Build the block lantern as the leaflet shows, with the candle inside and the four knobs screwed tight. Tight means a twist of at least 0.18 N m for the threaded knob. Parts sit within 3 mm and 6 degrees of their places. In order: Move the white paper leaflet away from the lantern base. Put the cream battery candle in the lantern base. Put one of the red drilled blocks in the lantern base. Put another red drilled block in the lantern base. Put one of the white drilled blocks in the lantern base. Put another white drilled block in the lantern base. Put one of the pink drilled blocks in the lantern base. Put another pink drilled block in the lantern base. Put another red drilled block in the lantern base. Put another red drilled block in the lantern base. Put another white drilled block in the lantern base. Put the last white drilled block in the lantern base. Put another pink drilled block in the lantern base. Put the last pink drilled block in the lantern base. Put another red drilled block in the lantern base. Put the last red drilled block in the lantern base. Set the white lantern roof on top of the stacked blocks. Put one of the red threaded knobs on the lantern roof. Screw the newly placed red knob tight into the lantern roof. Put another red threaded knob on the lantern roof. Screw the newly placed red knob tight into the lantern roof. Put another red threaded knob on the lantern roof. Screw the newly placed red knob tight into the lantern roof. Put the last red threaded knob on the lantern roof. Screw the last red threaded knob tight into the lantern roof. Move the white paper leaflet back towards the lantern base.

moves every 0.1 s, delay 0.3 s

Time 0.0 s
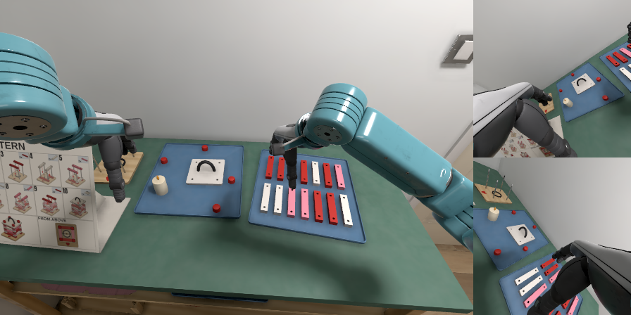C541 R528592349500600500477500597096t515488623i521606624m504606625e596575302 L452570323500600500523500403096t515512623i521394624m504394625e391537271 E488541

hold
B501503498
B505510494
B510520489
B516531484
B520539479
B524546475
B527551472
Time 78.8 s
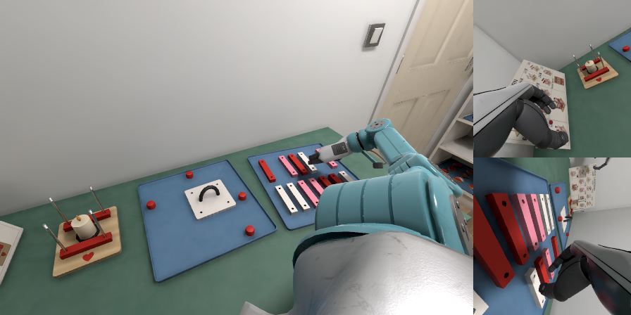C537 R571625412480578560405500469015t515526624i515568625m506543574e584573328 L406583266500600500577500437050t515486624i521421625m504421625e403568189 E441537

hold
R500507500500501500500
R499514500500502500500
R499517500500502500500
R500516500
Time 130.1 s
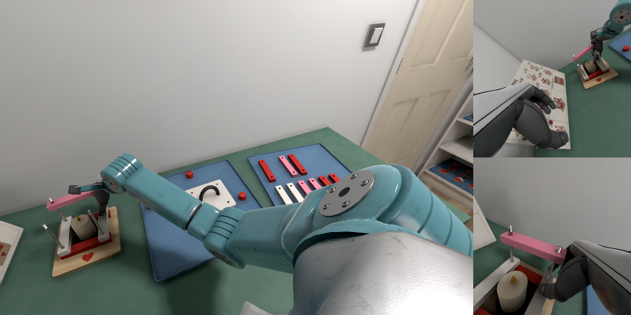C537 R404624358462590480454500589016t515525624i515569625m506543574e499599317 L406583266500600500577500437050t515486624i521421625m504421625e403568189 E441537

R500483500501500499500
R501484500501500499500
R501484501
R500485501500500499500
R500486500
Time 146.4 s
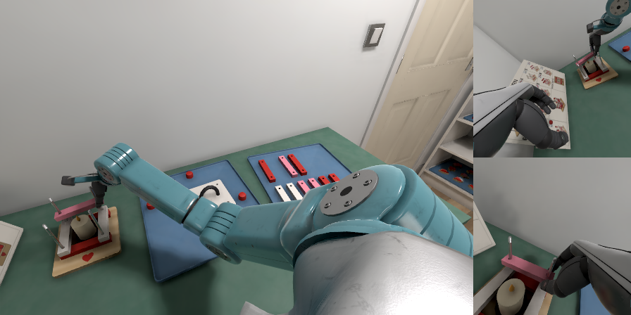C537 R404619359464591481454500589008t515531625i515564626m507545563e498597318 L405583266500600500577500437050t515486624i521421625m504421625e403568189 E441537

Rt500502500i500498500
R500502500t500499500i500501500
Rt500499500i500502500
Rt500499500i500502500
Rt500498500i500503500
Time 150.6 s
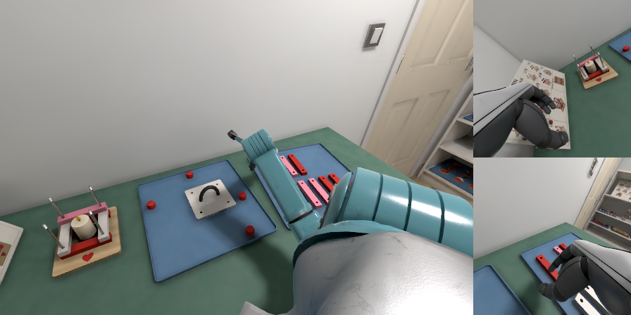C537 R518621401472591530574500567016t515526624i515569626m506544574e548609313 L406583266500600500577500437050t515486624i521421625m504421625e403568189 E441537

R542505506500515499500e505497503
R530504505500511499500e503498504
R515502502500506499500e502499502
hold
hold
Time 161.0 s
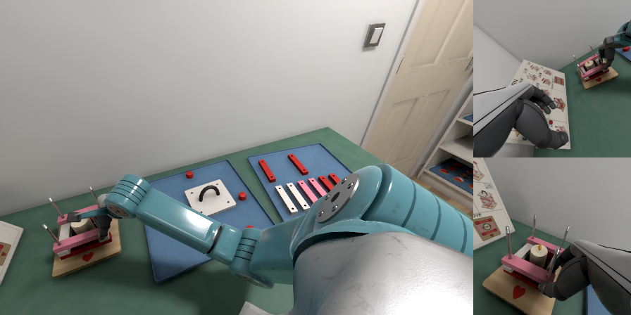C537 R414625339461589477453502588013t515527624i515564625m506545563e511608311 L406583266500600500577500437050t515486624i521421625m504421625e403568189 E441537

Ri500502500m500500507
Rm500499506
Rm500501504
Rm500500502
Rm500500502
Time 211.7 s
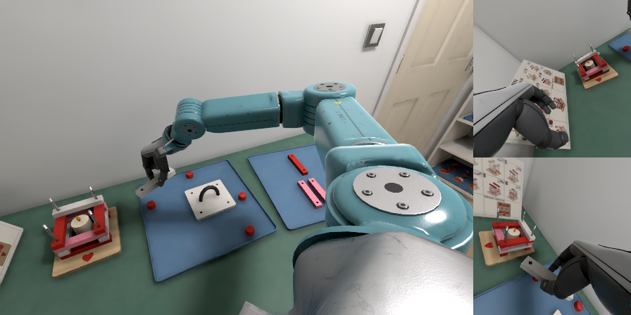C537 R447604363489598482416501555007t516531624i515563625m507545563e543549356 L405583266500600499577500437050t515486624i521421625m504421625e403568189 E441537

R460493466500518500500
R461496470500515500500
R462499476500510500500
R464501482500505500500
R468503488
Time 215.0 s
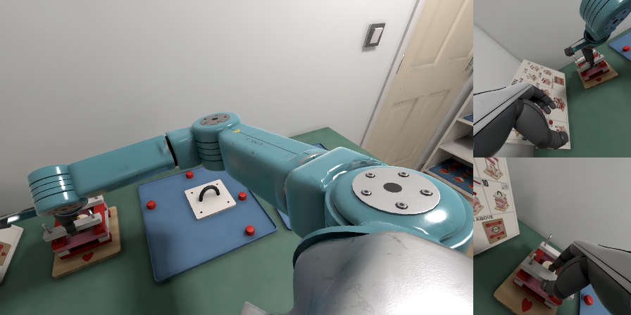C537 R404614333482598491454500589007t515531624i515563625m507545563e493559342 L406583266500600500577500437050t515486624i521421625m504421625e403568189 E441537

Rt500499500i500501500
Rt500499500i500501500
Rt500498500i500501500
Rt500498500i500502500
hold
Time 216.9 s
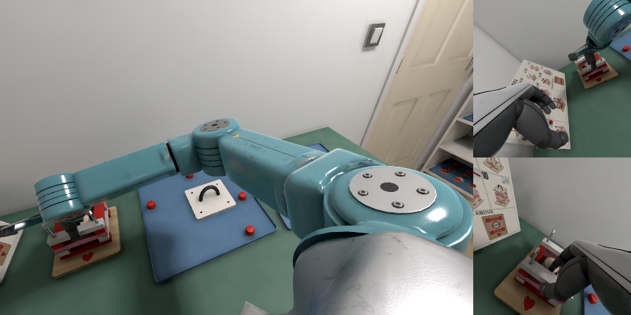C537 R404618333482598491454499589014t515526624i515568625m506544574e493563341 L406583266500600500577500437050t515486624i521421625m504421625e403568189 E441537

Re502529485
Re502528482
Re501528480
Re499526478
Re498525476
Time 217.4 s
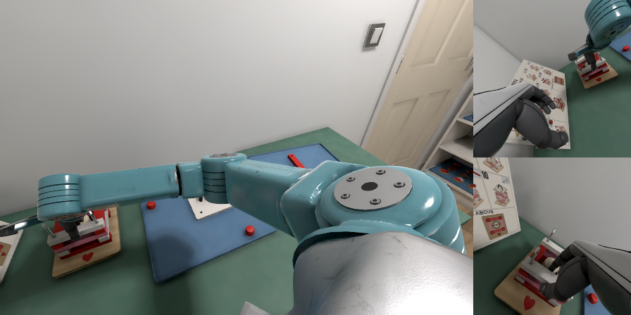C537 R404618333482598491454500589015t515526624i515568625m506544574e495578335 L406583266500600500577500437050t515486624i521421625m504421625e403568189 E441537

Re497523474
Re496521472
Re497514478
hold
hold
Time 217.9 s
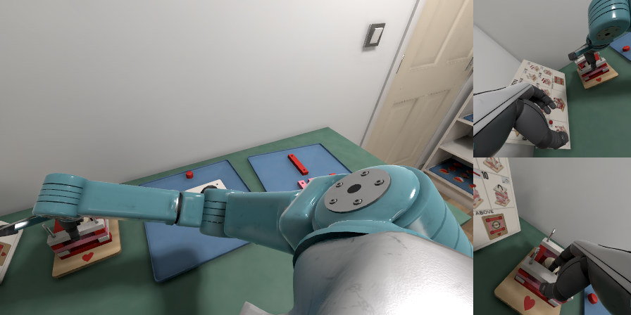C537 R404618333482598491454500589015t515526624i515568625m506544574e495591323 L406583266500600500577500437050t515486624i521421625m504421625e403568189 E441537

hold
R500487500
R500472500
R500462500
R502459500500499500500e490483512
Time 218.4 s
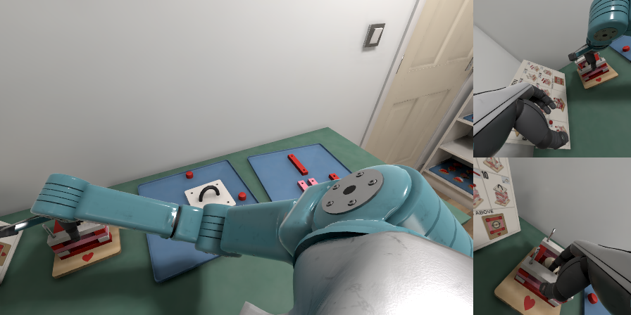C537 R404618333482598491454500589015t515526624i515568625m506544574e494595318 L405583266500600500577500437050t515486624i521421625m504421625e403568189 E441537

R515467504501495499500e506486522
R531481510502492498500e523495526
R544495514502490497500
R549504515502488497500
R551508515502487497500
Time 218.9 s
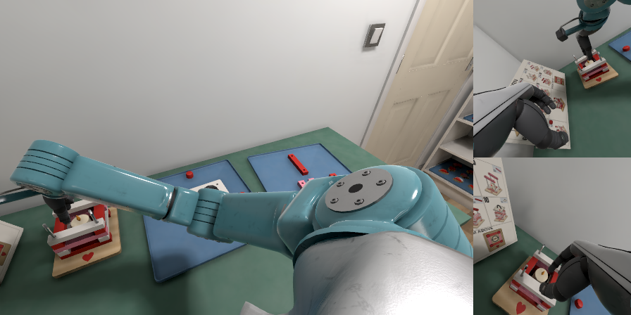C537 R407600334482598491451499587015t515526624i515568625m506544574e492589324 L406583266500600500577500437050t515486624i521421625m504421625e403568189 E441537

R551509515502487497500
R551509516503487497500
R552509516503488497500
R552508516502488497500
R551508516502488497500
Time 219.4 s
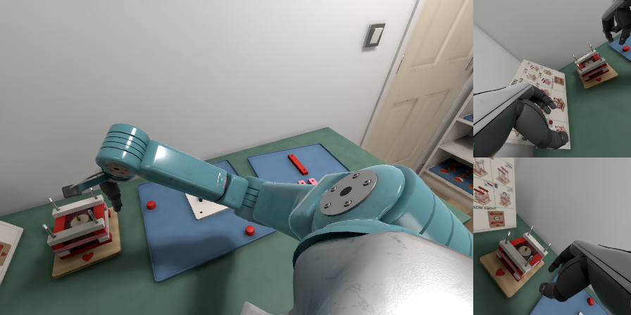C537 R432601342488599493434497575015t515526624i515568625m506544574e516592335 L405583266500600500577500437050t515486624i521421625m504421625e403568189 E441537

R551508515503488497500
R551509515503488497500
R550508515503487497500
R550508515503487497500e553483484
R550509515503488498500e545496474
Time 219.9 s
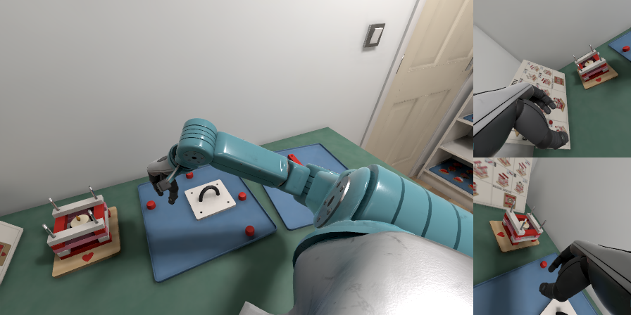C537 R456605350493600496420497560015t515526624i515568625m506544574e550587340 L405583266500600500577500437050t515486624i521421625m504421625e403568189 E441537

R551510515503489498500e538503468
R552509516503488497500e532505468
R553509516503488497500e526504469
R552510516503488498500
R552510516504488498500
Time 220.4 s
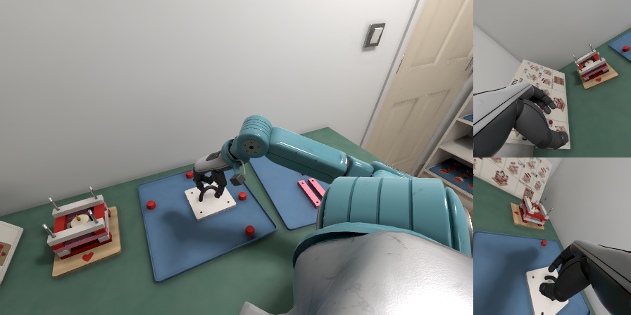C537 R486610359497600501407497538015t515526624i515568625m506544574e577580330 L406583266500600500577500437050t515486624i521421625m504421625e403568189 E441537

R552511515504488498500
R551511515504488498500
R551510515503488499500
R551510515503488499500
R551510515504487499500
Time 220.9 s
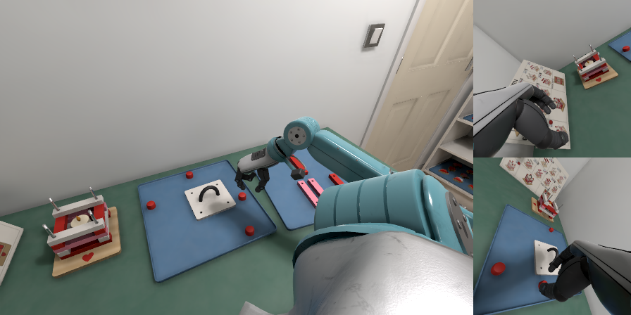C537 R510614367498600507402497518015t515526624i515568625m506544574e588582315 L405583266500600500577500437050t515486624i521421625m504421625e403568189 E441537

R551510515504487499500
R551510515504488499500
R551510515504488499500
R551510515504488498500
R549510515504488498500
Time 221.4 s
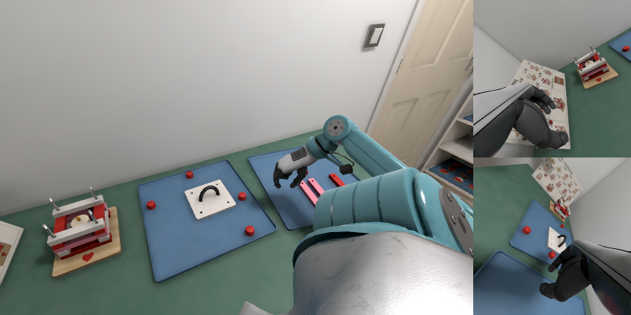C537 R538619376497599513400497495015t515526624i515568625m506544574e592581310 L405583266500600500577500437050t515486624i521421625m504421625e403568189 E441537

R539508512503490499500
R528505509502493499500
R515503505502496498500
hold
R500500500500500499500
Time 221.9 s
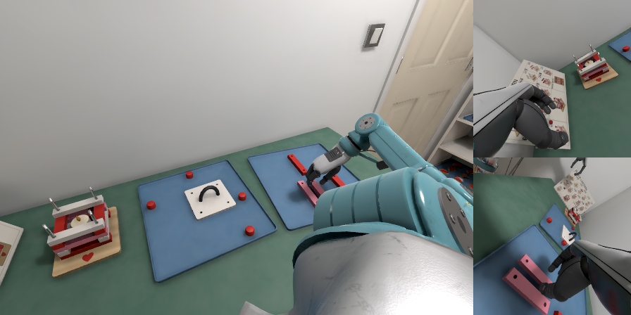C537 R565625384493598519404498472015t515526624i515568625m506544574e591576316 L405583266500600500577500437050t515486624i521421625m504421625e403568189 E441537

hold
hold
hold
R501511501
R502521501
R502522500
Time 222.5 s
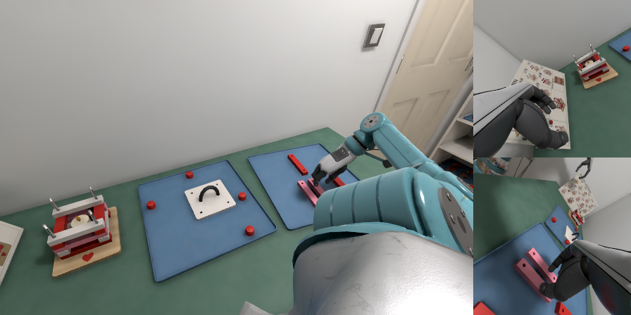C537 R569626386493598520405500469015t515526624i515568625m506544574e591575318 L405583266500600500577500437050t515486624i521421625m504421625e403568189 E441537

R501518500
R500510500
R500503500
hold
Rt500502500i500498500
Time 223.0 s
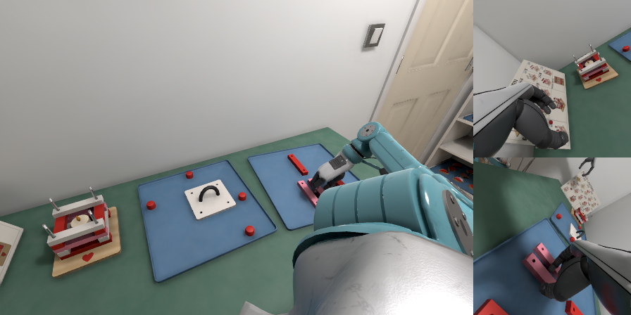C537 R570634386493598520405500469015t515526624i515568625m506544574e589578318 L405583266500600500577500437050t515486624i521421625m504421625e403568189 E441537

Rt500504500i500496500
hold
Rt500503500i500496500
Rt500503500i500496500
Rt500501500i500498500
Rt501507498i501493498m500500498
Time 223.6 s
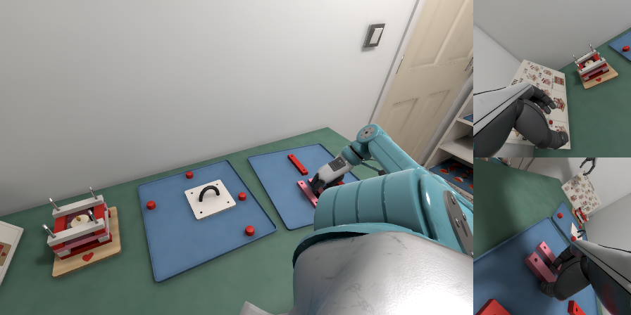C537 R570635386493598520405500469010t515529624i515565625m506544574e589578319 L405583266500600500577500437050t515486624i521421625m504421625e403568189 E441537

Rt501513496i502487496m500500497
Rt501514495i502486495
Rt501515495i502485495m500500497
Rt501514496m500500497
Rm500500497
Rm500500497
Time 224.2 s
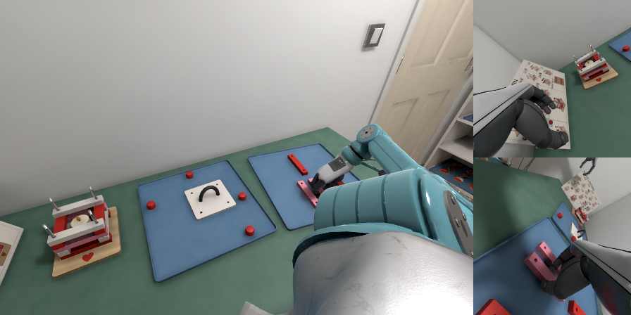C537 R570635386493598520405500469007t515531624i515563625m506544572e589578319 L405583266500600500577500437050t515486624i521421625m504421625e403568189 E441537

hold
Rm500500497
hold
Rm500500497
R500498500
R499487500m500500497
R495476499
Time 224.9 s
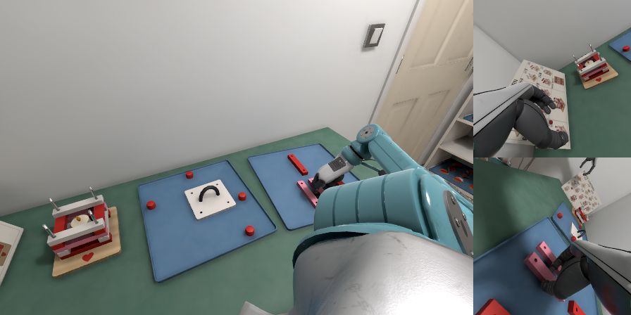C537 R570635386493598520405500469007t515531624i515563625m506544566e589578319 L405583266500600500577500437050t515486624i521421625m504421625e403568189 E441537

R481474495
R465478491e507499491
R454483488500499500500
R449488487499498500500
R447490487
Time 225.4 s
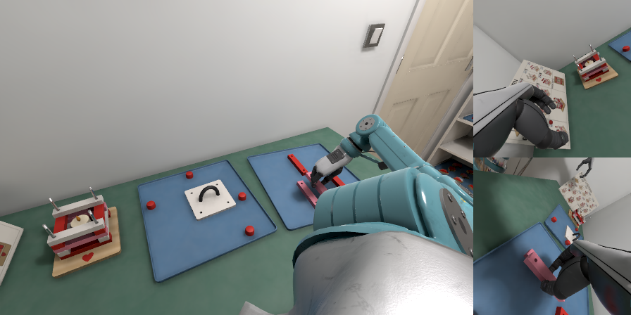C537 R564626384494598520405500469007t515531624i515563625m507544563e591577317 L405583266500600500577500437050t515486624i521421625m504421625e403568189 E441537

R446491487500498501500
R446491486
R446491486500498501500
R446490487
R446490487500498501500
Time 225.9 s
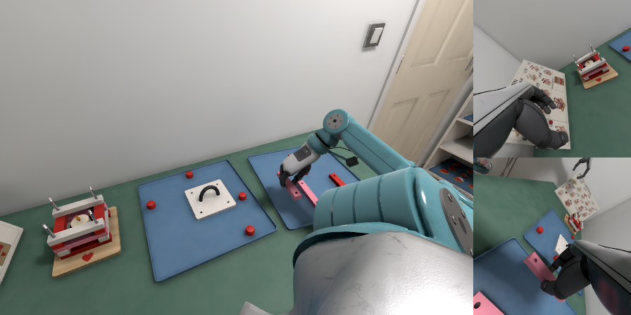C537 R537619377494598520406501466007t515531624i515563625m507544563e591578315 L406583266500600500577500437050t515486624i521421625m504421625e403568189 E441537

R446490487
R446491487500498501500e486490525
R446491487
R446491487500499501500
R445491487500498501500
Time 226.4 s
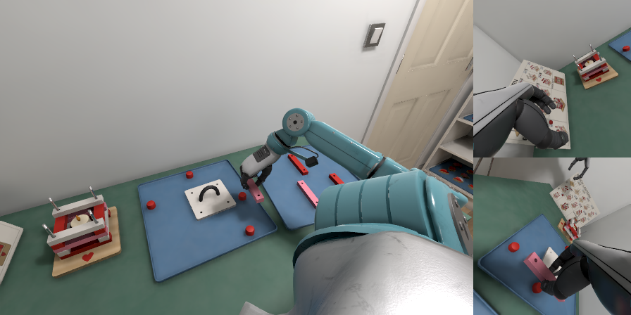C537 R509614369493598520407501464007t515531624i515563625m507544563e585578323 L406583266500600500577500437050t515486624i521421625m504421625e403568189 E441537

R447491488
R457492490500499501500
R467494492500499501500
R472496494e480478518
R473496496e476500512
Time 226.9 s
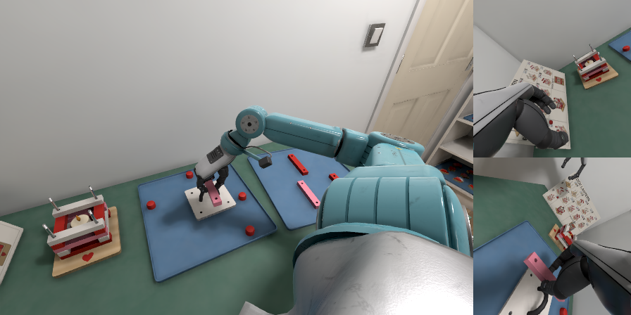C537 R481609362493598519408501461007t515531624i515563625m507544563e574567340 L406583266500600499577500437050t515486624i521421625m504421625e403568189 E441537

R467495495500499501500e469531505
R460494492e459542502
R455493489500498500500e451536502
R451492488
R447491486500499500500
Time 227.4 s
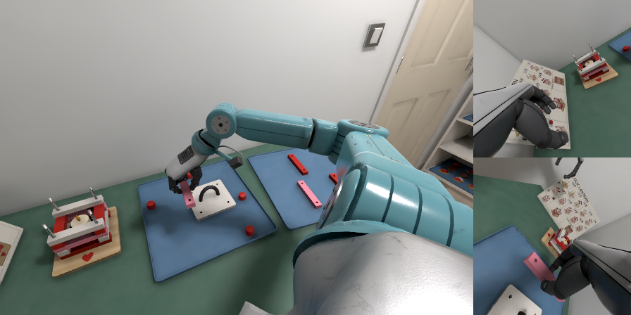C537 R465607358492598519408500460007t515531624i515563625m507544563e561564348 L405583266500600500577500437050t515486624i521421625m504421625e403568189 E441537

R446491486501498501500
R446491486501498501500
R446491487
R446492487500499500500
R447492487500498500500
